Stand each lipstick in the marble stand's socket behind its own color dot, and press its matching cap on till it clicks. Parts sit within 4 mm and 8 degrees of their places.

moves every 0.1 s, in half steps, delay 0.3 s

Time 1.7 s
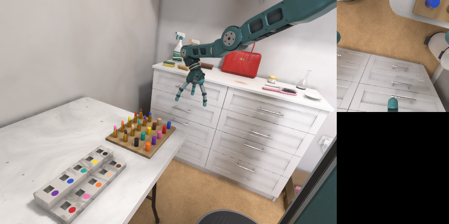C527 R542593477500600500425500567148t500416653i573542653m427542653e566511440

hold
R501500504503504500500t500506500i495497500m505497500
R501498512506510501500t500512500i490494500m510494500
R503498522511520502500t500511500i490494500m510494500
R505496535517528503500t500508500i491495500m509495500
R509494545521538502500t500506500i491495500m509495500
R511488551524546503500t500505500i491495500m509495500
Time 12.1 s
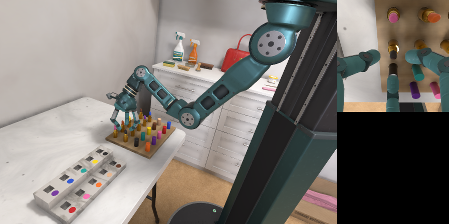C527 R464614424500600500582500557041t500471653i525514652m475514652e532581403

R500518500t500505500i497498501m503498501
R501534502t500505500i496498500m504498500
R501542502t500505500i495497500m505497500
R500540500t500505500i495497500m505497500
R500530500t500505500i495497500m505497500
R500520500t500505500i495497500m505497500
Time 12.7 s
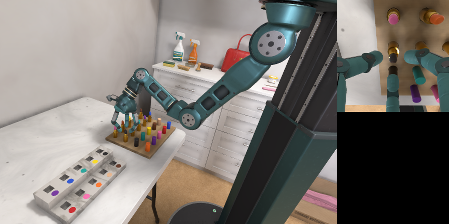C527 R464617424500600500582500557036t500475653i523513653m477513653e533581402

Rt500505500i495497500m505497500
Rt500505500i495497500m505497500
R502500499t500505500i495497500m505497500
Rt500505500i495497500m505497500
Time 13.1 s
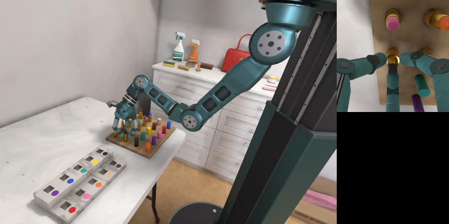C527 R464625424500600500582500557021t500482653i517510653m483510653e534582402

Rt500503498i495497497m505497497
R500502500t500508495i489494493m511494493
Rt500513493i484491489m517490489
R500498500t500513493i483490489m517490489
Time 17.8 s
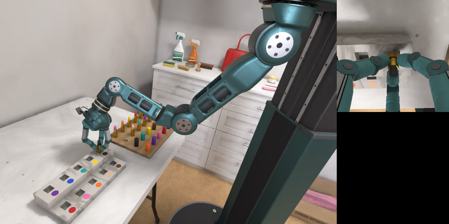C527 R445618391500600500584500554015t500485652i514508653m486508653e523578389

R504466527t500493500m494504500
R508472553
R511480578
R511490592500498500500
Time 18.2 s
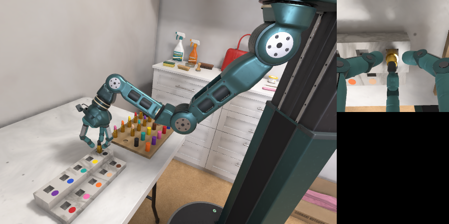C527 R445615392500600500584500554031t500476652i521512653m479512653e522578390

R513496596
R512502594500496500500
R513504588
R510510574
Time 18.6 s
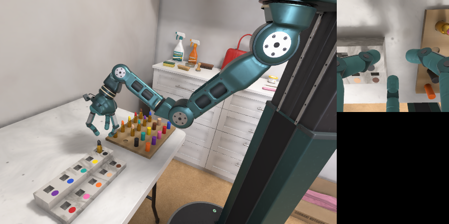C527 R447610407500600500584500555041t500471652i526515653m475514653e521576397

R507516556
R505520535
R503518518502498499500
hold
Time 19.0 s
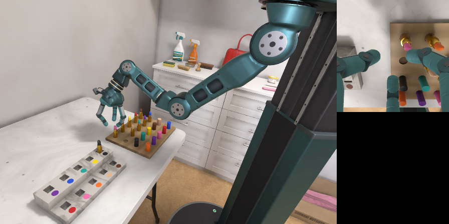C527 R450611426500600500583501556041t500471652i526515653m475514653e521573406

hold
R500500500
hold
R500504500t500503500i497498500m503498500
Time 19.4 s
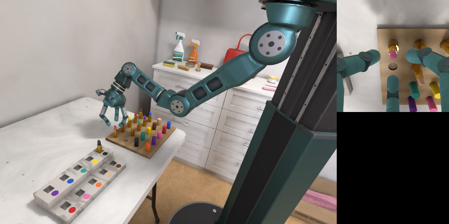C527 R451614431500600500582500557041t500471652i526515653m475514653e521572409

R500518500t500505500i495497500m505497500
R500532500t500505500i495497500m505497500
R500540500t500505500i495497499m505497499
R500540500t500505500i495497499m505497499
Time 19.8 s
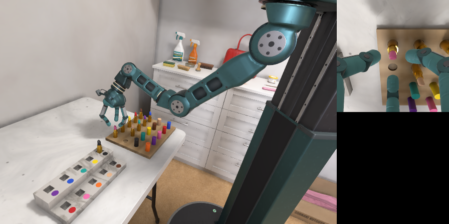C527 R451615431500600500582500557040t500472652i525514653m475514653e521572408

R500532500t500505500i495497500m505497500
R500520500t500505500m504498500
R500510500t500505500i496498500m504498500
Rt500505500i495497500m505497500
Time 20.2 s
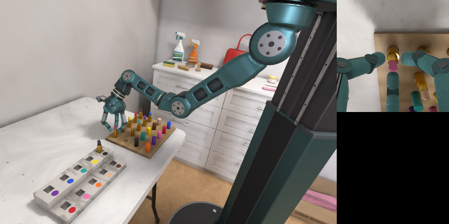C527 R451623431500600500582500557024t500480652i518510652m482510652e522573408

Rt500505500
Rt500503500i495497500m501500500
Rt500503498i495497497m505497497
Rt500508495i489494493m512493493
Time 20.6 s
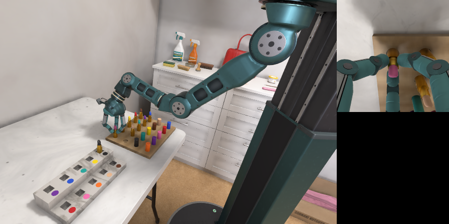C527 R451625431500600500582500557014t500485653i514508653m486508653e522573408

Rt500509495i488493493m513492493
R500496500i489494494m512493493
R500482500
R499462498
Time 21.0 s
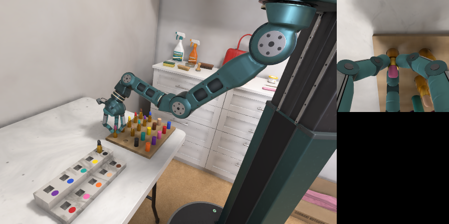C527 R451625431500600500582500557011t500487652i512507652m488507652e522573408

R500434493
R499414484
R497408468500502500500t500509496i488493493m512493493
R496416449t500510495i487492492m514492492
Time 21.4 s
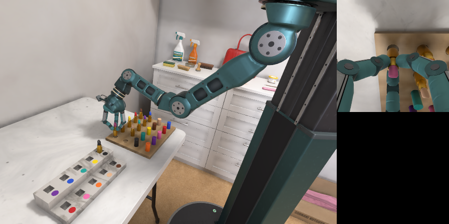C527 R451620431500600500582500557011t500487652i512507652m488507652e522573408

R494440426t500511494i485492491m515491491
R490464409t500512494i485491490m516490490
R490484399
R491494396499502498500
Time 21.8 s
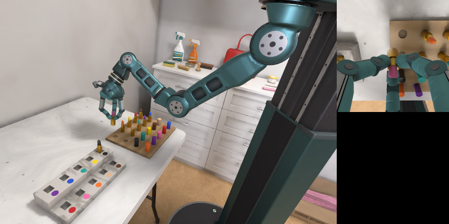C527 R450601422499600501583500556010t500487652i512507652m488507652e519571406

R491500396t500510496i487493493m514492492
R491502396t500508496i490494494m511493493
R490502395498502501500
R490502395
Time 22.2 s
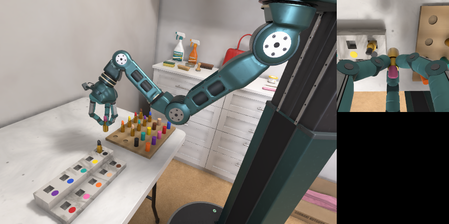C527 R448598400500600500583499556010t500487652i512507652m488507652e517573396

R491502396i489494494m511493494
R491504396
R490512399500502500500
R491526404
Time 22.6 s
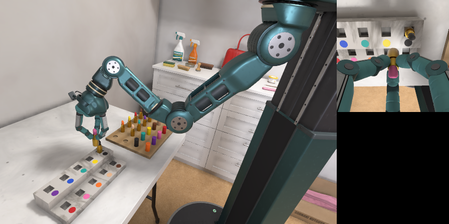C527 R446598381500600500584500555011t500487652i512507652m488507652e517575385

R491548418
R494566436i488494494m512492493
R497570461t500510495i487493492m514491492
R499564481t500511495i485492492m515490491
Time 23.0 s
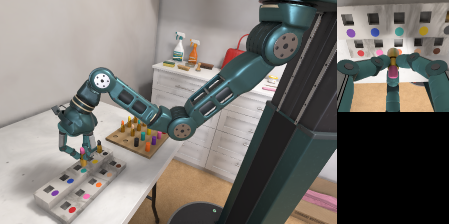C527 R444602357500600500584500554011t500487652i512507652m488507652e517575375

R500548493t500512494i484491491m516490490
R502532499
R500514500
R500504500
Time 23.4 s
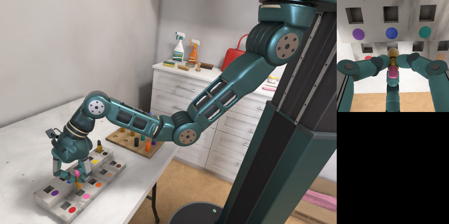C527 R443615349500600500584499554010t500487652i512507652m488507652e520576371

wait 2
R500502500
R500506500
R500508500
R500508500
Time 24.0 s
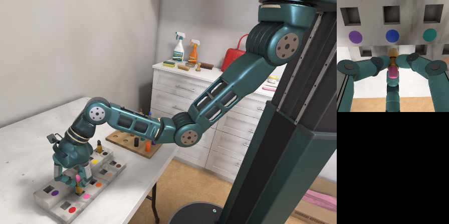C527 R443620349500600500584500554010t500487652i512507652m488507652e521577371

R500510500
R500512500
R500512500
R500510500
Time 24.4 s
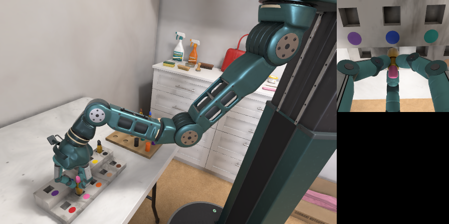C527 R443621349500600500584500554010t500487652i512507652m488507652e521578371

R500510500
R500512500
R500510500
hold
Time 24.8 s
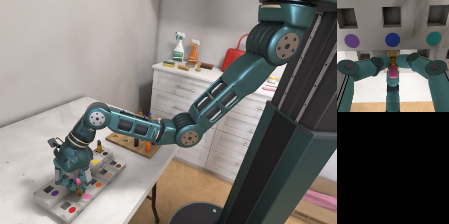C527 R443624349500600500584500554010t500487652i512507652m488507652e522578371

hold
hold
Rt500506497i492496496m508495496
R500502500t500501500i499500500m501500500
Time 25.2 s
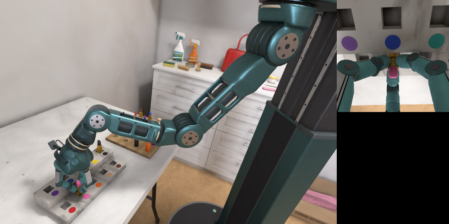C527 R443625349500600500584500554010t500487652i512507652m488507652e522578371

Rt500499500i501500500m499500500
Rt500498500i501501500m499501500
R501500502t500498499i502501499m499501499
R500496500t500497500m498501500
R500488500t500492500i507504500m493504500
R501478502t500488500i511506500m489506500
R502462510t500490500i509505501
R506448523
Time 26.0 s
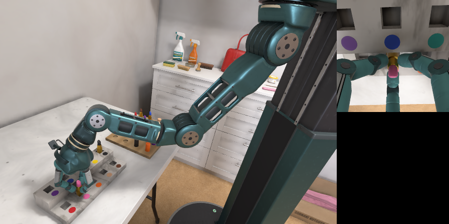C527 R443625349500600500584500554018t500483652i515509652m485509652e522578371

R514448551
R525458580i501501500
R532472597
R532484605
